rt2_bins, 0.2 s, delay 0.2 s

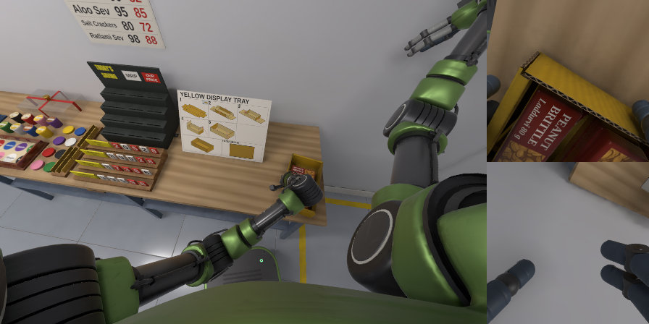R 643 -648 471, 37 25 -89, -29 95 14, 55, tips 0 -37 145, 12 36 146, -12 35 147. L 359 -223 43, 0 0 -100, 100 1 0, 112, tips 0 64 146, 12 -64 147, -12 -65 146. Base. Camera 101 -12 769, 52 -6 -85, -12 -99 0

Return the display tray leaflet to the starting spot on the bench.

0 129 136 126 128 128 131 142 128 128 128 128 128 128 128 128 128 126 137 144 128 128 128 35 128 128 128 128 128 128 128 128 128 128 128 128
